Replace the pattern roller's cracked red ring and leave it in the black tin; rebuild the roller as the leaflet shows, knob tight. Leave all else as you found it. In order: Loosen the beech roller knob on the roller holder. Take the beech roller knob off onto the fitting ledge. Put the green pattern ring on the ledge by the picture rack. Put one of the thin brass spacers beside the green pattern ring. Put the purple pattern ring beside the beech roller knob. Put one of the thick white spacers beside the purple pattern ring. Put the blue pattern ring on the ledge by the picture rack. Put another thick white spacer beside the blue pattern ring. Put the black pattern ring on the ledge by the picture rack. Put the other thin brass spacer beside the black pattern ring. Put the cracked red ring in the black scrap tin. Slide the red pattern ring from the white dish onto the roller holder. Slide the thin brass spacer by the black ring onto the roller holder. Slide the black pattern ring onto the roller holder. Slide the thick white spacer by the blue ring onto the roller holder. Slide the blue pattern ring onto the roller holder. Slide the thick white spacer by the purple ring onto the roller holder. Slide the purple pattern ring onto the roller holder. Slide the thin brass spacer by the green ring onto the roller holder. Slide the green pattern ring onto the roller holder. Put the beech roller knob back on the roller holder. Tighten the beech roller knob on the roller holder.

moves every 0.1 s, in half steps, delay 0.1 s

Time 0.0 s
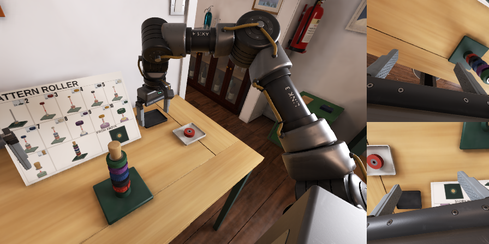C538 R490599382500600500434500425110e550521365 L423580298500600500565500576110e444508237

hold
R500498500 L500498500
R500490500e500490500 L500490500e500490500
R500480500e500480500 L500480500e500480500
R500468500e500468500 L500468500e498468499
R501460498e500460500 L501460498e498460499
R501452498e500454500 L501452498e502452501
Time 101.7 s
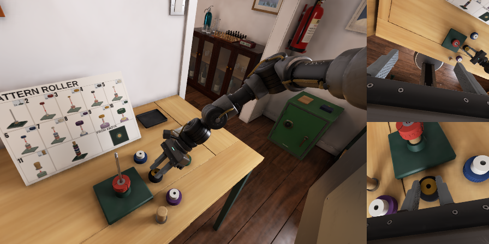C538 R493636349435567464452500588031e584546383 L423517298500600500565500576110e444446237

hold
hold
R500494500500500500530
R502482501
R502466501
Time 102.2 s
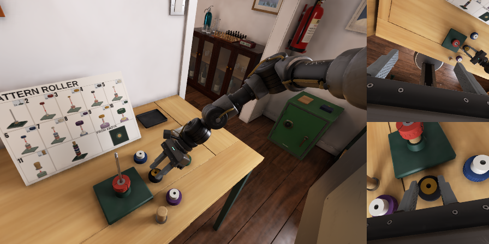C538 R493635349435567464452500588039e585545383 L423517298500600500565500576110e444446237

R501450496
R486448487
R463458471
R443470455
R433478448e434500495
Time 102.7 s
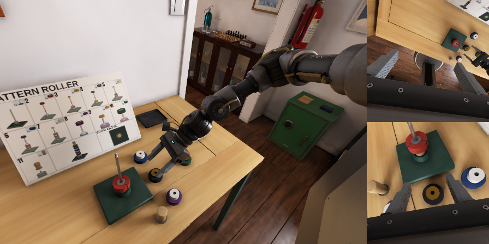C538 R491625346435567464452500588069e585541385 L423517298500600500565500576110e444446237

R440484452
R457488464
R477494482
R492496493
hold
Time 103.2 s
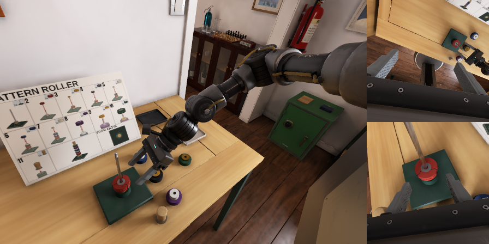C538 R478621337435567464452500588069e573541383 L423518298500600500565500576110e444446237

hold
hold
hold
R493504496
R486510491
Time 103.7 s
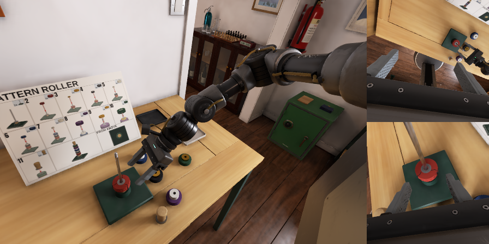C538 R478621337435567464452500588069e572541383 L423517298500600500565500576110e444446237

R470518482
R459522478
R460520476
R467516480
R479508489
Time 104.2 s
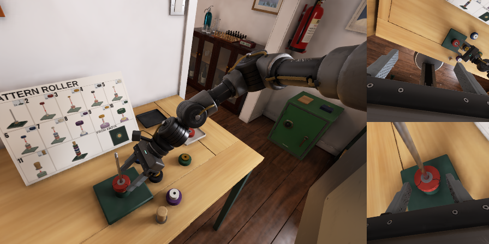C538 R471626333435567464452500588069e565545380 L423517298500600500565500576110e444446237

R487504494500500500460
R496502499500500500460
R499502497500500500460
R499500497500500500460
R498500499500500500490
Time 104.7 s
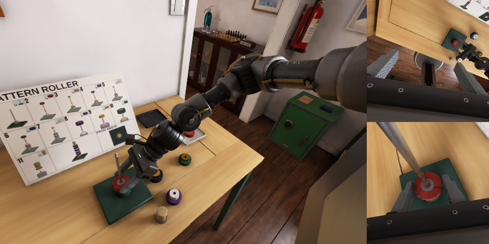C538 R468627331435567464452500588052e562547379 L423517298500600500565500576110e444446237

R498500499500500500490
R500500500500500500490
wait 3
R500488500
R500472500
R500444500
